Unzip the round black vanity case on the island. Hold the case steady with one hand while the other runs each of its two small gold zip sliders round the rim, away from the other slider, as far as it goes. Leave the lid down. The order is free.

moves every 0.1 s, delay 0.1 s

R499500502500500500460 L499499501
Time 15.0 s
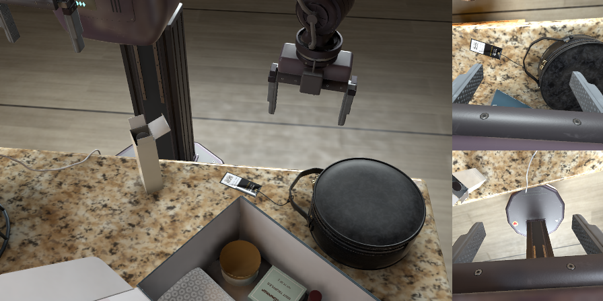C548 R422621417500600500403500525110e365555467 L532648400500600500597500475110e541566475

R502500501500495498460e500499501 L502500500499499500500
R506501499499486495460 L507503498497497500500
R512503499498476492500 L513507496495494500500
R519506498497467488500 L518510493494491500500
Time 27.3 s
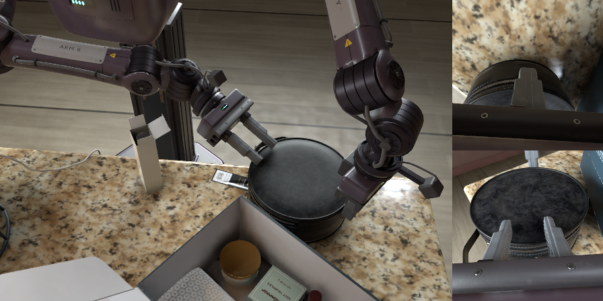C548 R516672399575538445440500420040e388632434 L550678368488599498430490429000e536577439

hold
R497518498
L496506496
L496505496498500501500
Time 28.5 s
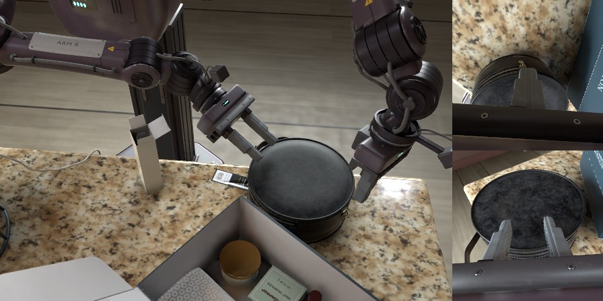C548 R516666400574542447442501419040e385629433 L552661369482597484429477433000e540570457

R492491523502496497500 L462503524498517492540e494487516
R494496520502497498500 L459517529501523490540e498495510
R497498515501497498500 L464517526502530488540e504502504
R499499510500497498500 L471511520502534487540e504504499
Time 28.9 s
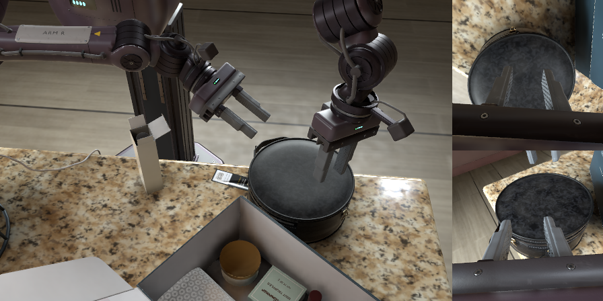C548 R513662409578540452446504416040e381629433 L536663381491599487410486459051e540566464

R500499507500498499500 L478505513501529490540e503505496
R500499505 L485503508501521494537e501503494
R500498503500499500500 L492501504501512497500e499500494
hold
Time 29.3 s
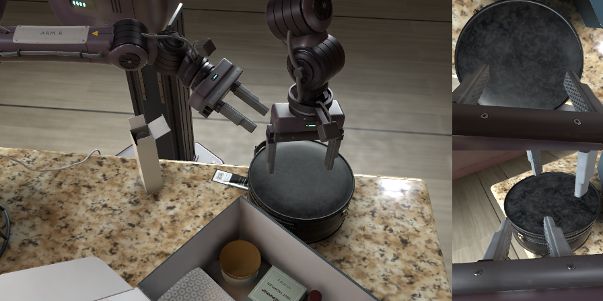C548 R513661412580539454448505414040e381629433 L528666385499599490400499497109e540567463

hold
R499500501
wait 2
R499500501
R499501501
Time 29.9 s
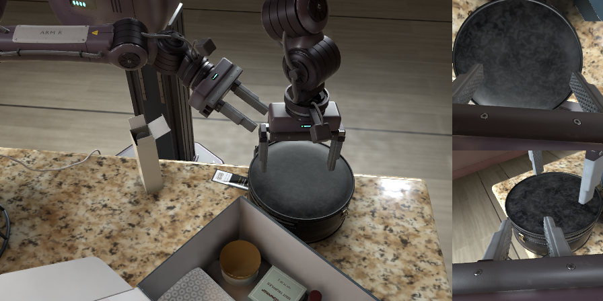C548 R513661411580539455449505414040e380629433 L528666385500600490400499498110e540567463

hold
hold
hold
L499504502501501500500
L499510503502502499500
